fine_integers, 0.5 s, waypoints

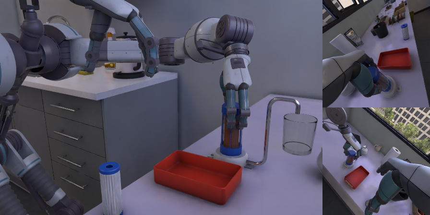R 629 -290 291, 0 0 -100, 100 0 0, 119, tips 21 -14 152, 30 130 154, 6 130 155. L 837 -76 125, 0 0 -100, -32 95 0, 45, tips 19 -25 153, 31 -91 155, 6 -90 154. Camera 907 -807 367, -33 90 -28, 94 34 -2
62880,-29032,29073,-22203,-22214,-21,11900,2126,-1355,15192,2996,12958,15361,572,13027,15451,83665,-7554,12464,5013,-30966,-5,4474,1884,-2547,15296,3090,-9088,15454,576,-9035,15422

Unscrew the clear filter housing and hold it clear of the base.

62900,-29005,29056,-22204,-22222,-9,11900,2125,-1353,15192,2996,12954,15362,572,13022,15453,83489,-7575,12576,15893,-26993,128,2971,2576,-6215,14198,2937,-6512,14761,621,-7637,15019
